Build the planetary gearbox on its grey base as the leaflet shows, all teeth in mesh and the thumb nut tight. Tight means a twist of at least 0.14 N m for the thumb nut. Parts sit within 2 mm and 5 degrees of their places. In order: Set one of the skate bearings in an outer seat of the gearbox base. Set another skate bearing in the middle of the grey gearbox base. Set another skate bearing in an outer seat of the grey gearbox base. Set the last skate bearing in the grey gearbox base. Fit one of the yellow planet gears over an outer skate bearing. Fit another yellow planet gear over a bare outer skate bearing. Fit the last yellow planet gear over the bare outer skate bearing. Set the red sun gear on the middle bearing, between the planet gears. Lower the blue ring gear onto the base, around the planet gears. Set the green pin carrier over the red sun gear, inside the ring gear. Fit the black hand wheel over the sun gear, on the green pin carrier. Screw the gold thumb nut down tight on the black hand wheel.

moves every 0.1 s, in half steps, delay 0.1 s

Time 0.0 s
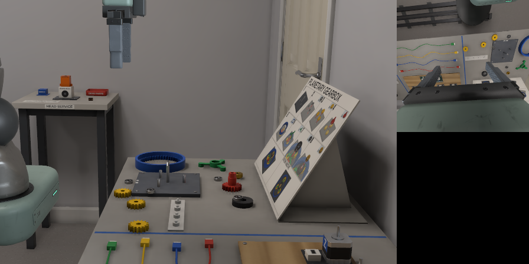C513 R467521483500600500498500600110e383463517

hold
B500495500
B500482500
B500466500
B500455500
B500450500
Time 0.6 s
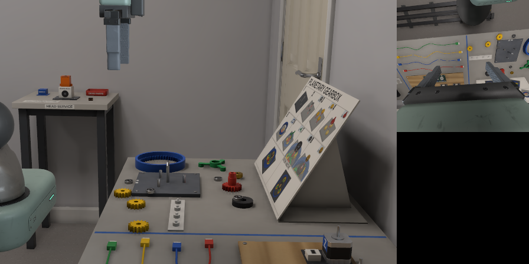C513 R468521473500600500498500600110e383463509

B499452500
B499461500
B500476500
hold
hold
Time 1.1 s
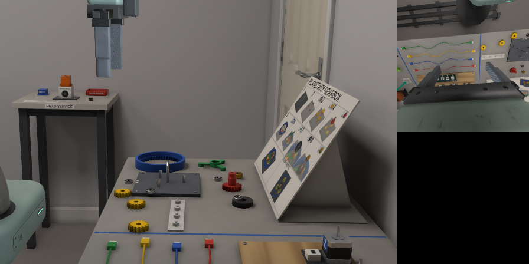C513 R468521452500600500498500600110e384463486

hold
hold
hold
R501508512
R502516526500500500491
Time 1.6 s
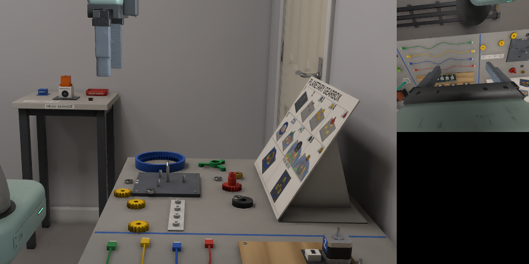C513 R468521454500600500498500600110e384463487

R505528546
R508542567500500500492
R509550581
R508552585500500500492
R508552587
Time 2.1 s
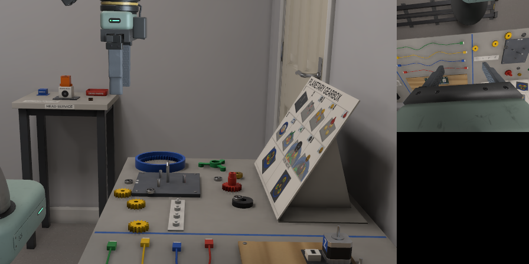C513 R470532471500600500498500600085e381463487

R508554587502500500493
R508554587
R508552587500500500492
R508552585
R510554585502500498492
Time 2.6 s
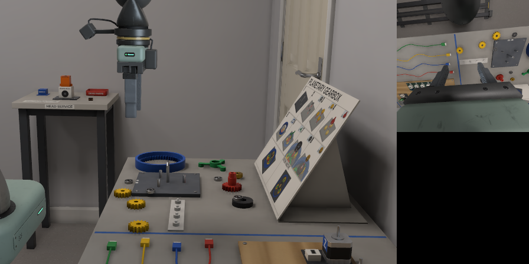C513 R472547495500600499498501600070e385462489

R510554587
R508552587500500500493
R508554587
R508554587500500500492
R508556583
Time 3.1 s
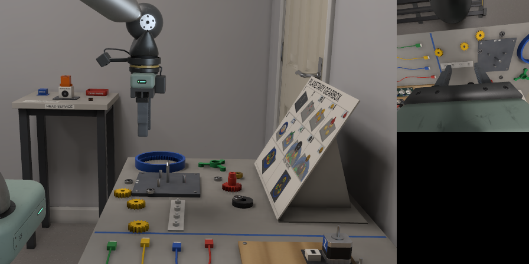C513 R474562519500600499498501600047e396463494

R509560577502500500494
R506568559
R503572538502500498497
R501560522
R501540508
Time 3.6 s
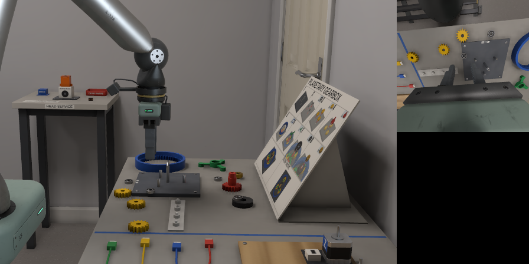C513 R476581536500600500498500600038e411466503

R500522500
R500510498
R500504500
hold
hold
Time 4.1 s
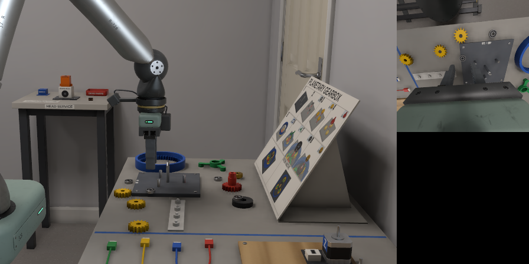C513 R476585536500600500498500600038e415467505

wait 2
R500508498
R500520498
R500538498
R498552500
R498554500
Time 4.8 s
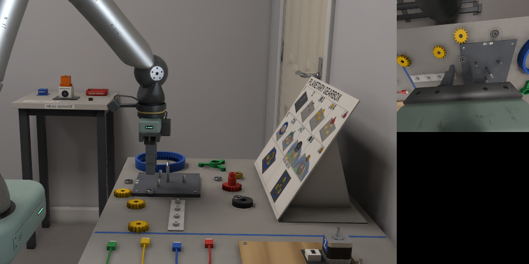C513 R476590536500600500498500600038e418468506

R500546500
R500532500
R500520500
R500510500
hold
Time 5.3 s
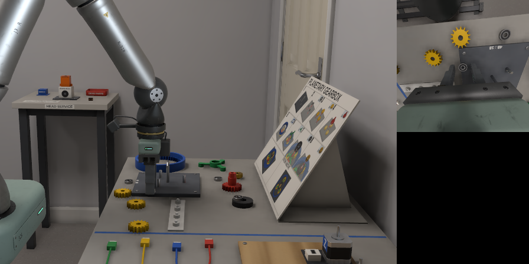C513 R476601536500600500498500600038e425471510

hold
R500500500500500500462
hold
hold
hold
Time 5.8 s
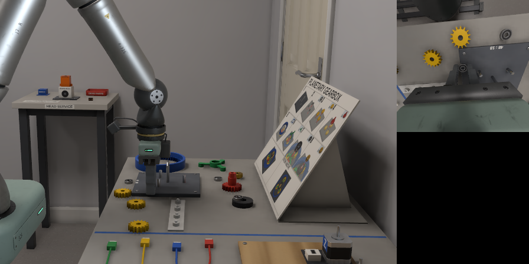C513 R476601536500600500498500600021e426471510

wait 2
R500486500
R500468500
R500446504
R503434510
R512444531
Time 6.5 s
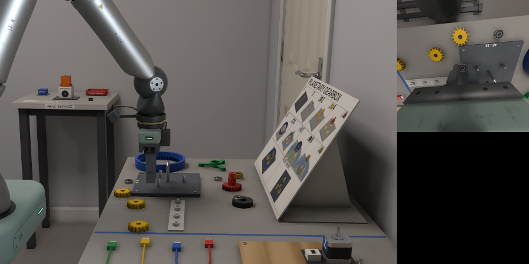C513 R476592537500600500498500600021e421469508

R521466550
R517484543
R510494527
R505498514500500500500
hold
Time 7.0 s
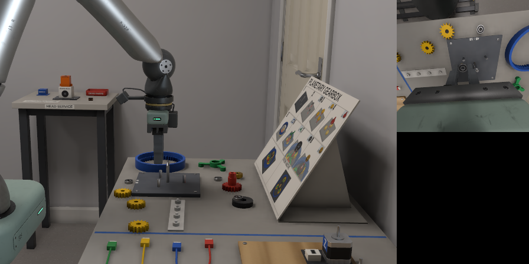C513 R480585546500600500498500600021e420469509

hold
hold
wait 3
R500512500
R500526500
R500540500
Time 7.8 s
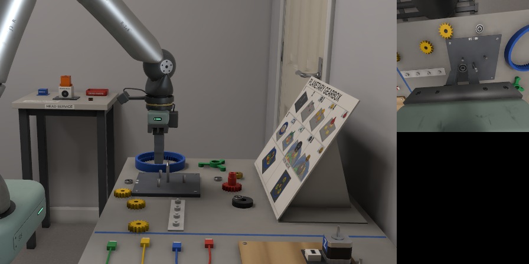C513 R480586546500600500498500600021e421469510

R500546498
R500538498
R500526500
R500524500
R500526500
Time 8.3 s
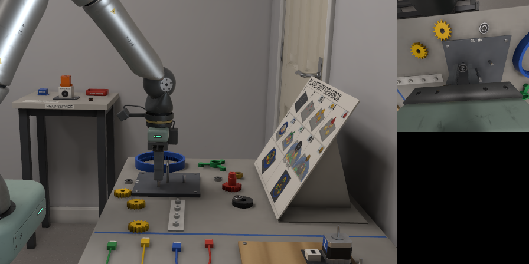C513 R480596546500600500498500600021e426472513

R500522500
R500516500
R500510500
hold
hold
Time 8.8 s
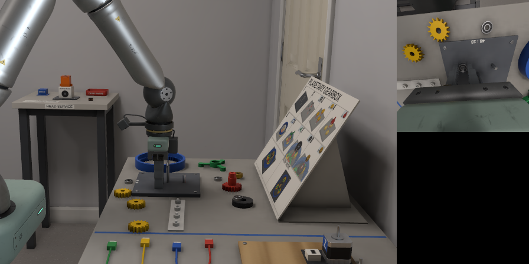C513 R480601546500600500498500600021e429474515

R500502500500500500510
hold
hold
hold
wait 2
R500488500
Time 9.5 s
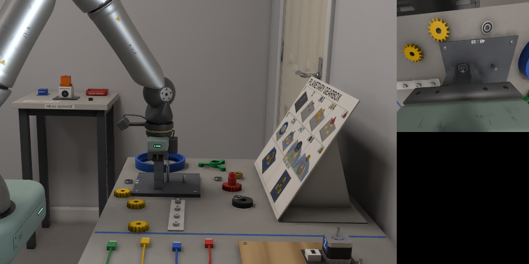C513 R480601546500600500498500600031e429474515

R504472498
R519454491
R539448483500500500503
R562466472500498500500
R583488465500498500503
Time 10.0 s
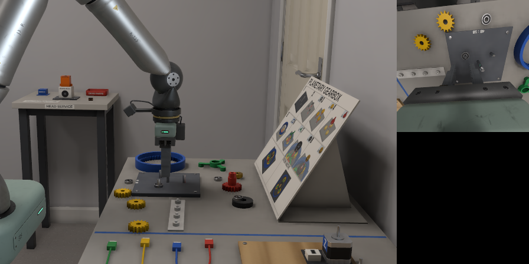C513 R486591543500600500498500600034e426472511

R593500460500498500500
R595500458500496500500
R597500458
R595500458500498500500
R585500462500496500500
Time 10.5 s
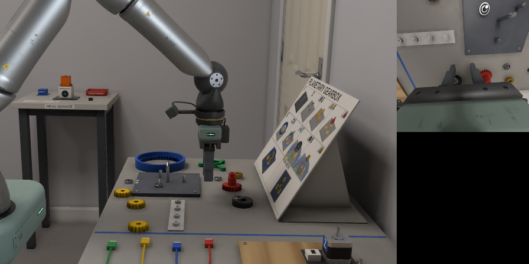C513 R512591532499600500495500600035e440479509

R572500469500496498503
R550500479
R529500486
R514500495
hold
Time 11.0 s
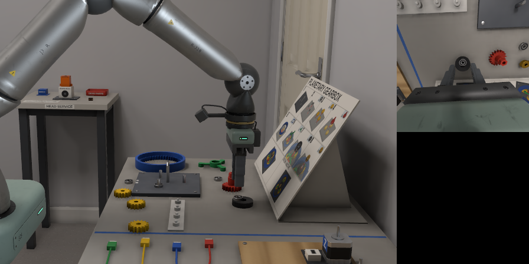C513 R527591525500600500493500600038e451486506

hold
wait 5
R500500502
hold
hold
hold
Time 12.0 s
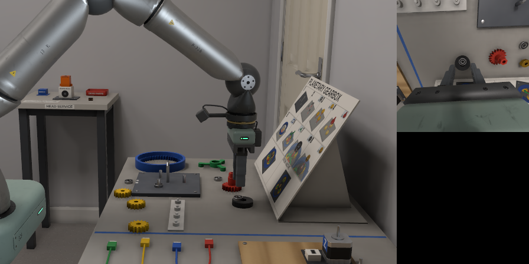C513 R527591526500600500493500600038e451486507

R500510500
R500522500
R500534500
R500540500
R500534500
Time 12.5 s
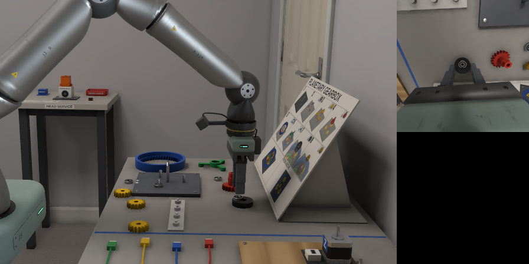C513 R527596526500600500493500600038e453488507

R502522500
hold
R500502500
R500500500500500500462
hold
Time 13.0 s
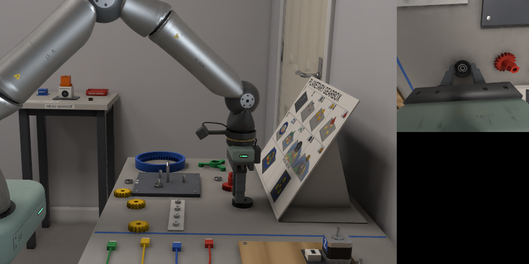C513 R527601526500600500493500600038e455490507

hold
hold
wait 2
R498486502
R494470504
R477456516
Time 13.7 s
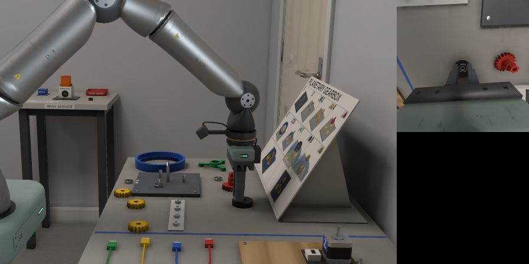C513 R527600526500600500493500600020e454490507

R458450529500498500500
R437460544500494500500
R424476553500494502500
R418484557498494502500
R416486556500494500500
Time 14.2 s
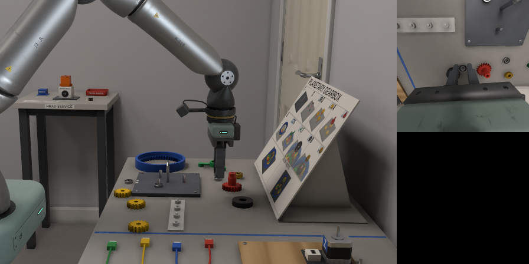C513 R513589535500600500490500599020e442480509

R416488558500494500500
R420486557500494502500
R428488551500494502500
R439490542
R456494529500498500500
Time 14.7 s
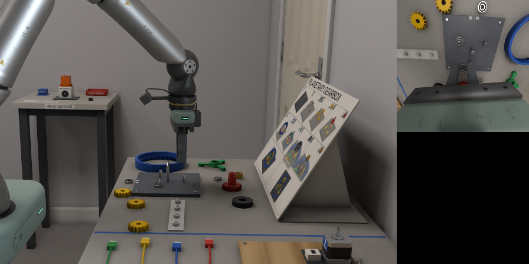C513 R491585551500600500484500599020e429473513

R475496516500498500500
R489498507
hold
hold
hold
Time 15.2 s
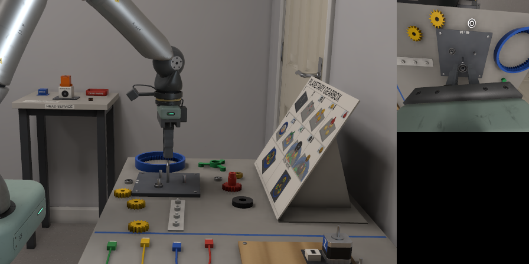C513 R484584555500600500483500599020e425472513

hold
R500510500
R500520500
R500522500
R500522500
R500534500
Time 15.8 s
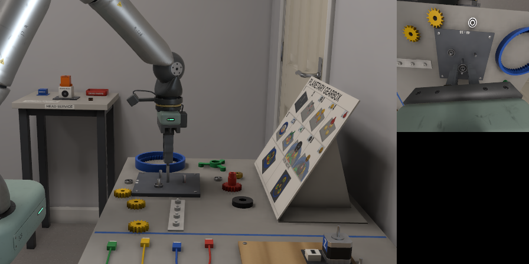C513 R484588555500600500483500599020e427473514

R500546500
R500546500
R500542500
R500532500
R500520500
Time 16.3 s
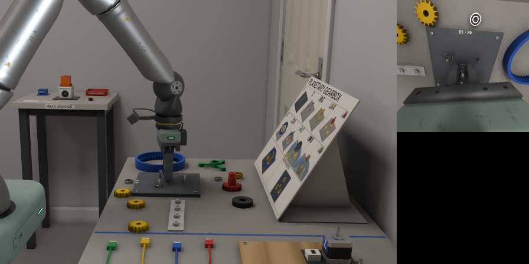C513 R484600555500600500483500599020e432477518

R500510500
hold
hold
R500502500500500500510
hold
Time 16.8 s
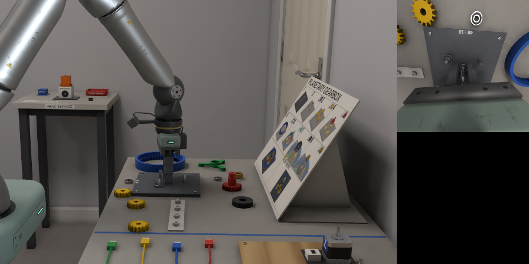C513 R484601555500600500483500599025e434477518

hold
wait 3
R500488500
R500470500
R500446500
R496432502
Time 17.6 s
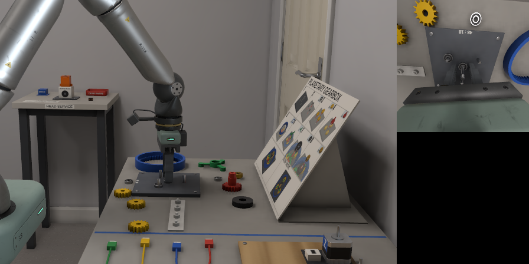C513 R484598555500600500483500599030e432476517

R480436505500502500500
R459454507500506500504
R437486508500514500500
R425514511500520500500
R423524513500520502503
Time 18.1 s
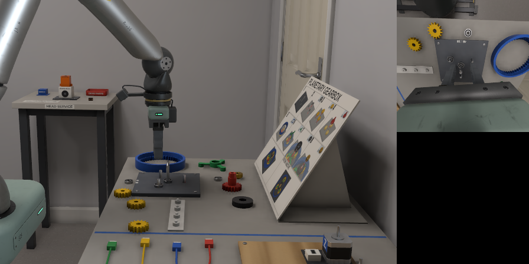C513 R476585556500600500489500599034e420470513

R429524511500518502500
R449516507500512500500
R470510504500508500500
R488504503
hold
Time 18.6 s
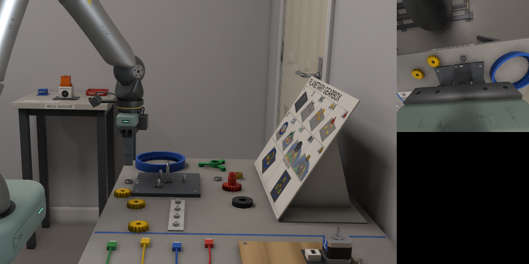C513 R460590559500600500503500600037e414468513

R500500500
hold
hold
R500514500
R500528500
R500546502
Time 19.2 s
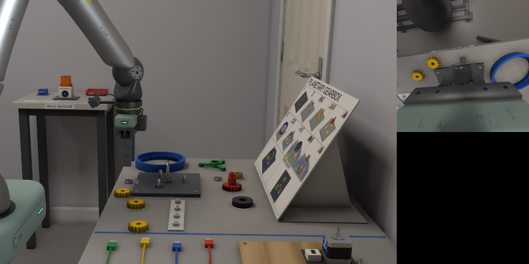C513 R459592559500600500503500600037e415468514

R500554502
R500546500
R500528498
R500512500
R500504500
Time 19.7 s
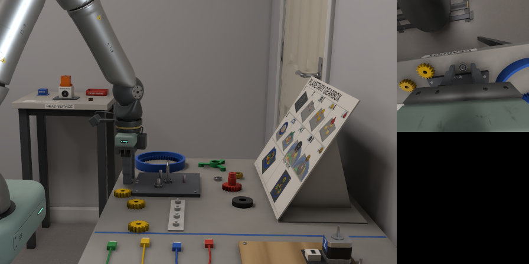C513 R459603559500600500503500600037e421472520

hold
R500500500500500500463
hold
hold
hold
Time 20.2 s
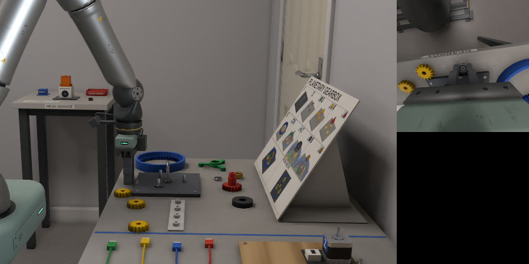C513 R459604559500600500503500600020e422473520

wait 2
R500488500
R502472500
R506450500
R516432503
R541434511500506500500
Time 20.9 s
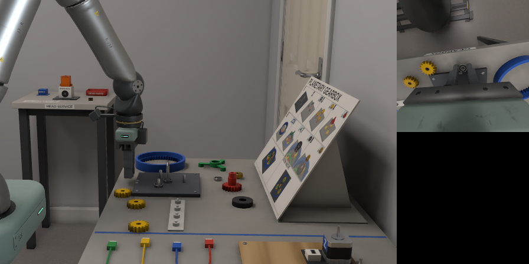C513 R460597559500600500503500600020e418470517

R565450516500512500500
R573472517500512500500
R565486514500510500500
R545494511500508500500
R526498506
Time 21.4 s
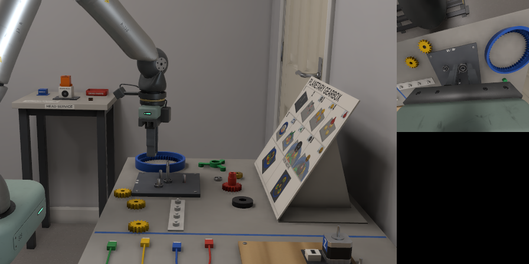C513 R475585563500600500512500599020e421471516

R512500501
R504500500
hold
R500500500
hold
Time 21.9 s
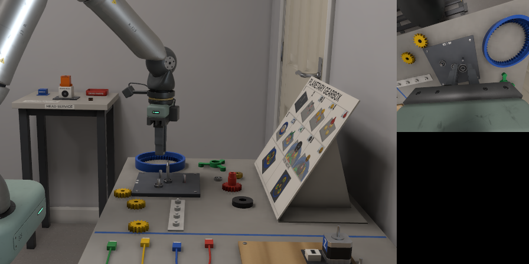C513 R479585564500600500513500599020e423472517

hold
R500512500
R500526500
R500540500
R500546500
R500538500
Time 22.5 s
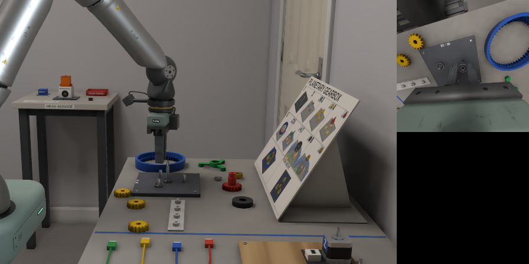C513 R479592564500600500513500599020e426474519

R500526500
R500524500e505508514
R500526500
R500522500
R500516500
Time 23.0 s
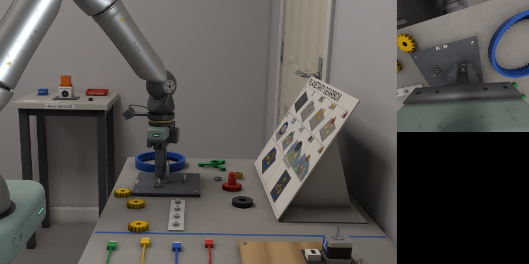C513 R479600564500600500514500599020e429477523

R500508500
hold
R500502500
hold
R500502500500500500510
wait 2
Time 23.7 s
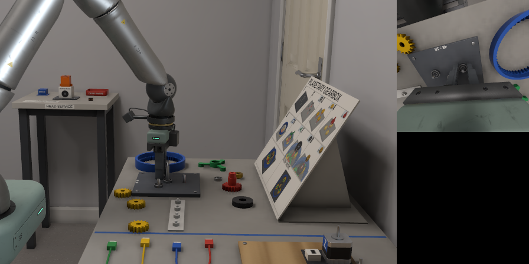C513 R479601564500600500514500599028e430478524

hold
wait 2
R500486500
R502468500
R510442503
R524428504500500500503
